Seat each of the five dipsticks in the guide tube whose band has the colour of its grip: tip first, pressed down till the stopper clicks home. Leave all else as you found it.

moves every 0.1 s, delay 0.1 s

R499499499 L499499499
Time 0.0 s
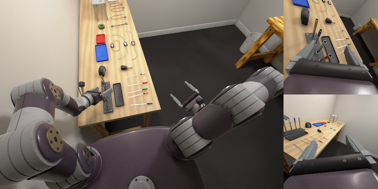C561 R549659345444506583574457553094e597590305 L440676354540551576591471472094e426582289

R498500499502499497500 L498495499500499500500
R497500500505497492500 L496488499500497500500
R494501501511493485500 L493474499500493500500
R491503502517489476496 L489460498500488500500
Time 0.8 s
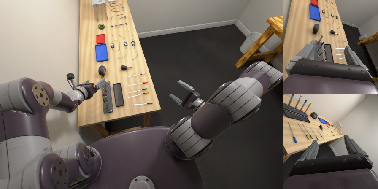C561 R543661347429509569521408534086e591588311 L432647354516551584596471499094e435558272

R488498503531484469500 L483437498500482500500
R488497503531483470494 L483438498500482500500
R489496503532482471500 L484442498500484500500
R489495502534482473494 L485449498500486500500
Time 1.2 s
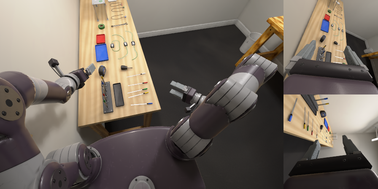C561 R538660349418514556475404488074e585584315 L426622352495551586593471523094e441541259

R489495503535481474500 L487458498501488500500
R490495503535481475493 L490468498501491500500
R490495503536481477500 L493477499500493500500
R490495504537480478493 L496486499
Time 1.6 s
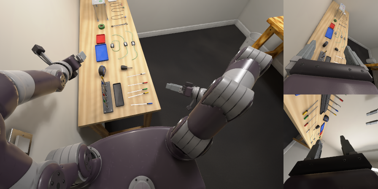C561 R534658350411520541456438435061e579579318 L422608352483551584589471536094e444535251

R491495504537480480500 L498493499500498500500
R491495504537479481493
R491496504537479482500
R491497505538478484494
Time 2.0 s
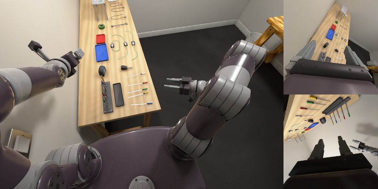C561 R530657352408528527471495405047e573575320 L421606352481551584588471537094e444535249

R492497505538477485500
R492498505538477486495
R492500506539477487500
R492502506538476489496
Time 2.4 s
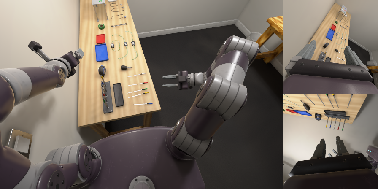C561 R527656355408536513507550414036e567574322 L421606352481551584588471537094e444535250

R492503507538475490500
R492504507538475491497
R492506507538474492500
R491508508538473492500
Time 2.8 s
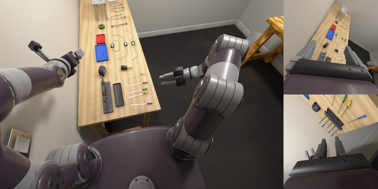C561 R524658358410545502541583462029e562575324 L421606352481551584588471537094e444535249

R491510509537472493500
R492512509537472495500
R492515509537471496500
R491518510536471496500
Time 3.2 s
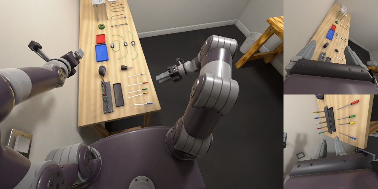C561 R520664362416554492549582529029e557578328 L421606352481551584588471537094e444535249

R490521510535471497500
R490523510535470498500
R490525511535469499500
R490528511534469499500
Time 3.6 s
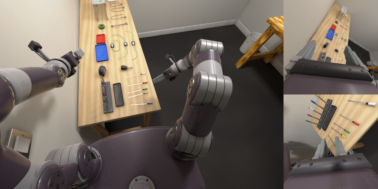C561 R516674367423562485526551582029e552586332 L421606352481551584588471537094e444535249

R490529511532471499500
R491528510528474499500
R492524508523478500500
R493521506518482500500
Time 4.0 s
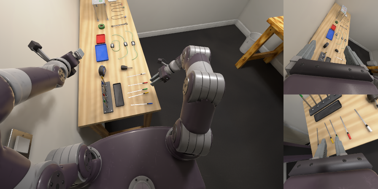C561 R512686372429569483489513599029e547596336 L421606352481551584588471537094e444535249

R496515504513487500500
R497510502508492500500
R499504501504496500500
hold
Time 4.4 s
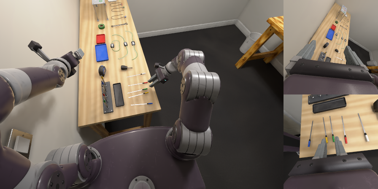C561 R511691373432571482475500597029e545600337 L421606352481551584588471537094e444535249

R500499499
hold
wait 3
R500498498 L499498498
hold
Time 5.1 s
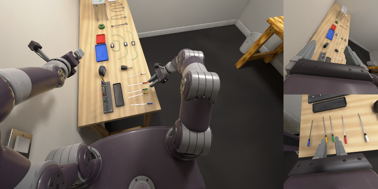C561 R511691373432571483476500597029e545600337 L421606351481551584588471537094e445535249

L499499498
hold
hold
R497502499500500500497
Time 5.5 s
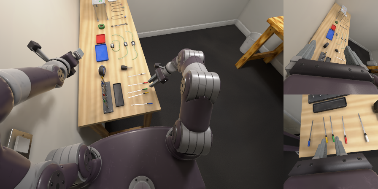C561 R511691373432571483476500597029e545599337 L421606351481551584588471537094e445535249

R494506499501500500493
R491512500
R488518500500500499497
R487521499
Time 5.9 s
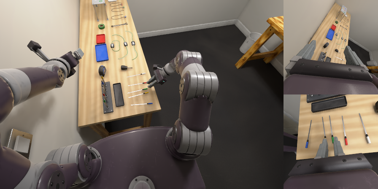C561 R507696373432571483475500597019e543604338 L421606351481551584588471537094e445535249

R488521499
R490518499
R492514498
R495509498
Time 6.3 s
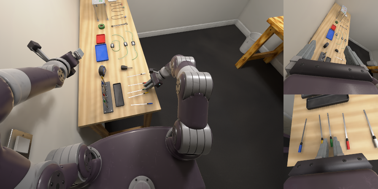C561 R503704373432571482475500597019e541610339 L421606351481551584588471537094e445535249

R497506498
R499502499501500500500
hold
R500500499500500500491
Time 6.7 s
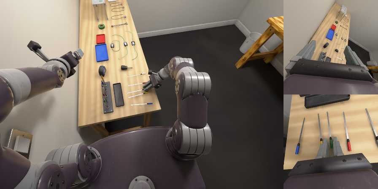C561 R502705373432571483475500597019e540612339 L421606351481551584588471537094e445535249

hold
R499500501501500500495
hold
hold
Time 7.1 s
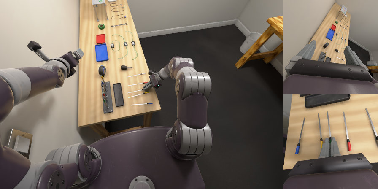C561 R502705373432571483475500597008e540612339 L421606352481551584588471537094e444535249

hold
R500500499500501500497
hold
R500500499500500500497
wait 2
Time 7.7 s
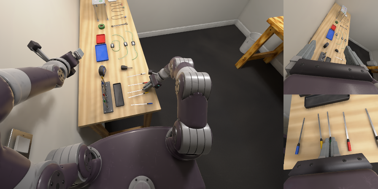C561 R502705373432571483475500597007e540612339 L421606352481551584588471537094e445535249

R499491499
R499480499499501500500
R497463497494508498500
R493449493487516495500
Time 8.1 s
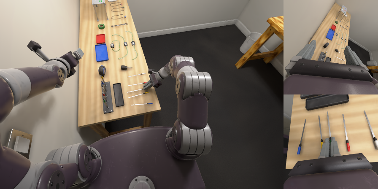C561 R502700373432571483477501597007e540604338 L421606351481551584588471537094e445535249

R488441489480524494500
R484441485475529493500
R481446482472532493500
R478450480471534493500
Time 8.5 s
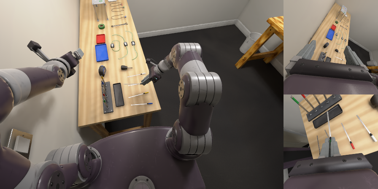C561 R497677368433573487515530594007e536580330 L421606351481551584588471537094e445535249

R477456479471534494500
R475460478471535495500
R474463477470536495500
R473467476470536495500
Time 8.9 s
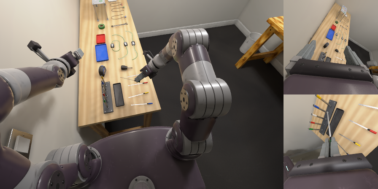C561 R487660359434574490558559555007e530563320 L421606351481551584588471537094e445535249

R473470476470536496500
R473472476471536497500
R473475476471535497500
R472478476470536498500
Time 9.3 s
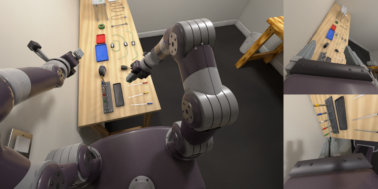C561 R476648350434575493575566491007e525552309 L421606352481551584588471537094e445535249

R471481476470536498500
R471482477470536499500
R471484478470535499500
R471487479470535500500
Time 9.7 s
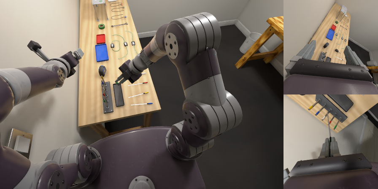C561 R463640340433574496555546430007e521546301 L421606352481551584588471537094e445535249

R474491482473531500500
R477494484476528500500
R481498488480523501500
R485500492484517501500
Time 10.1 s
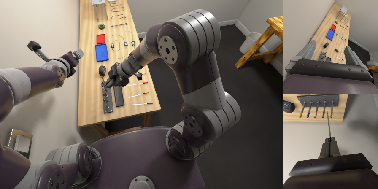C561 R453637333432574498517513402007e517544297 L421606352481551584588471537094e445535249

R488501495491510501500
R491502497496505500500
R496501498
hold
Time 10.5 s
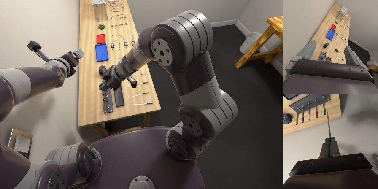C561 R448638332432573498504500400007e515544298 L421606352481551584588471537094e445535249

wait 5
R501499500
hold
R501500500
hold
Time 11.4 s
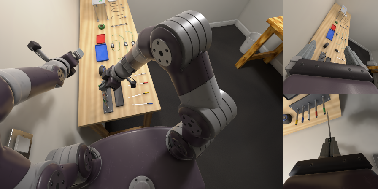C561 R448638332432573498504501400007e515544298 L421606352481551584588471537094e445535249

hold
R499499502500500501500
R496500504
R493503506
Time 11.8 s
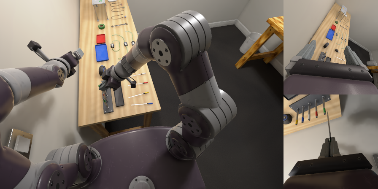C561 R447638333431572498504501400007e515545299 L421606352481551584588471537094e445535249

R491506507
R491507506
R492507503
R494506501500500501500
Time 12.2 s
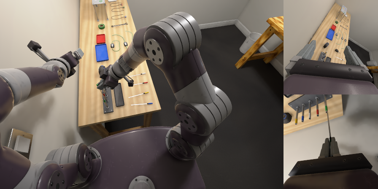C561 R444641335431572497504500400007e511548302 L421606352481551584588471537094e445535249

R495505500
R496504500
R497504500
R499507499
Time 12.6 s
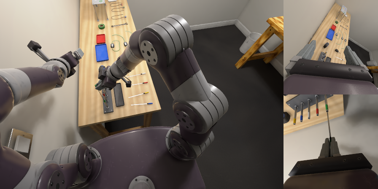C561 R441643336431572497504500400007e509550303 L421606352481551584588471537094e445535249

R501512499
R502521499
R502529499
R502536499
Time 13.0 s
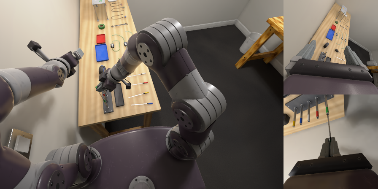C561 R441650336431572497504500400007e506555307 L421606352481551584588471537094e445535249

R502538499
R502536498
R502531498
R501524499
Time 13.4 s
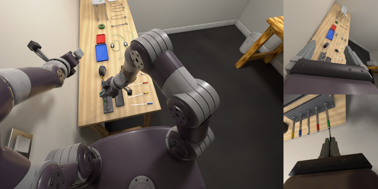C561 R441666336430572497504500400007e502565312 L421606351481551584588471537094e445535249

R501518499
R501515499500500500500
R501516498
R500514498
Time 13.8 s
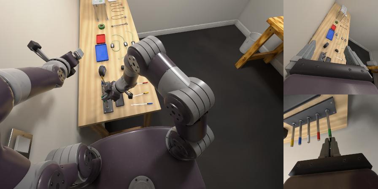C561 R441673336430571498504501400008e500571315 L421606352481551584588471537094e444535250

R500512498
hold
R500512498499500496500
hold
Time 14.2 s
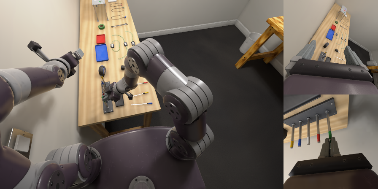C561 R441674337428570498504501400008e500572316 L421606352481551584588471537094e444535250

hold
hold
R500506498499500497510
R501502498499500497519
hold
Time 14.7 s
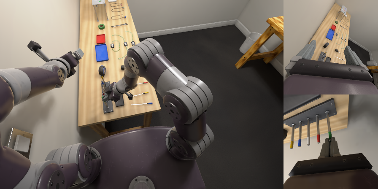C561 R441675336429571497504500400025e500572315 L421606352481551584588471537094e445535250

R500497500
hold
hold
hold
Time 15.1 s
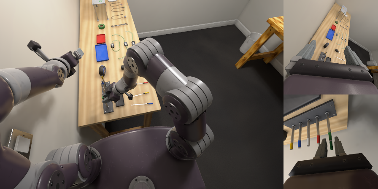C561 R441675336430572497504500400026e500571315 L421606352481551584588471537094e445535249

hold
R507495500
R515491502502498500500
R526487507510490502500
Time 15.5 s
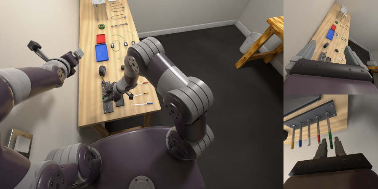C561 R444673336431572497505501400026e503569315 L421606352481551584588471537094e445535249

R534485512519481505500e530493503 Le500499500
R540487517525474506500e534497507
R541490522529471506500e534502509 Le500500499
R540494525532470506500
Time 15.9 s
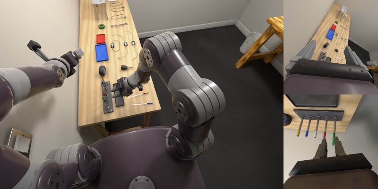C561 R459667343426567497535535413026e515567317 L421606352481551584588471537094e445534249

R538497525533470506500
R537499526534469505500
R537501527534469504500
R536503528534470503500
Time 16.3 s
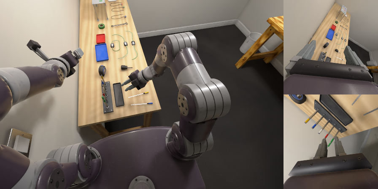C561 R475666354423563495560570462026e527571323 L421606352481551584588471537094e445534249

R535505527534471503500
R534507528535471503500
R533508528534471503500
R532510528534470502500
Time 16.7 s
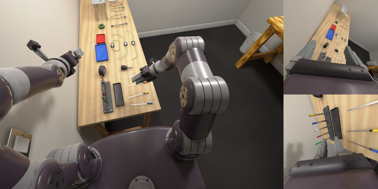C561 R489669366422562493559577526026e536579328 L421606352481551584588471537094e445534249

R531512527534470502500
R529514526534470502500
R528515526534470501500
R525518525533470500500
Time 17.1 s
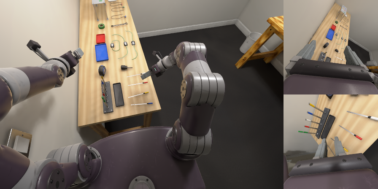C561 R502675378424564490533551580026e542590334 L421606351481551584588471537094e445534249

R522521523532470500500
R517522519528473500500
R513522515525476500500
R507522510520480499500
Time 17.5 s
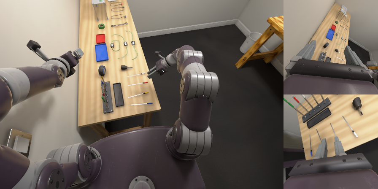C561 R510684386428568488496513599026e545604339 L421606351481551584588471537094e444534249

R502520506514485499500
R499515502508492499500
R498510500
R498505499
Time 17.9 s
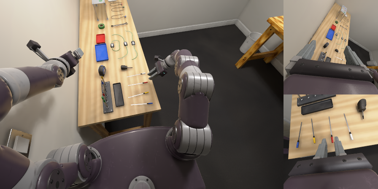C561 R510691388431571487481500598026e545610340 L421606351481551584588471537094e445534249

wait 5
R499499499
hold
hold
hold
R497503498
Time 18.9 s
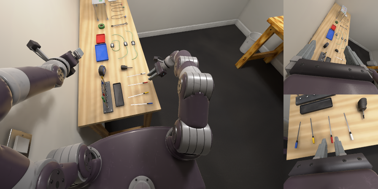C561 R510691388431571487482500598026e545611340 L421606351481551584588471537094e445534249

R494508498500500501493
R490516497
R488522497500499500500
R488523497
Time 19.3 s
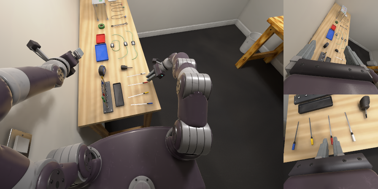C561 R506698387430570486481500598019e543616341 L421606351481551584588471537094e445534249

R490519497
R493512498
R496507498
R498504498
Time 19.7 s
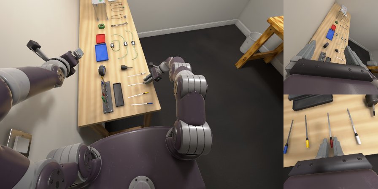C561 R503704387431571486481500598019e541621341 L421606351481551584588471537094e445534249

hold
hold
R500499499500500500491
hold
R500499500500500500495
